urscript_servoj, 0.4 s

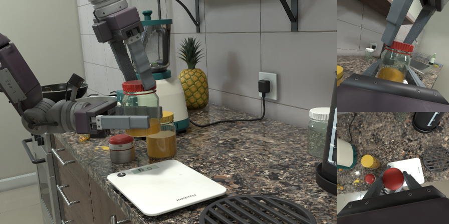R joints 31 12 135 -13 15 22, 343 -376 217, 23 -20 -95, -66 -75 0, 67. L joints -49 90 66 138 72 16, 342 -394 140, 3 -100 0, -100 -3 0, 75. Torso joints 831. Camera -389 -684 327, 92 32 -22, 31 -95 -6
servoj([0.5408, 0.2173, 2.3529, -0.2224, 0.2683, 0.3805]) # right
rq_move(100) # right
servoj([-0.8590, 1.5657, 1.1494, 2.4098, 1.2489, 0.2823]) # left
rq_move(82) # left
set_torso([0.831])

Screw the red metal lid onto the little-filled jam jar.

servoj([0.3967, 0.2892, 2.2468, -0.5642, 0.4783, 1.4296]) # right
rq_move(123) # right
servoj([-0.8579, 1.5586, 1.1565, 2.4071, 1.2467, 0.2833]) # left
rq_move(105) # left
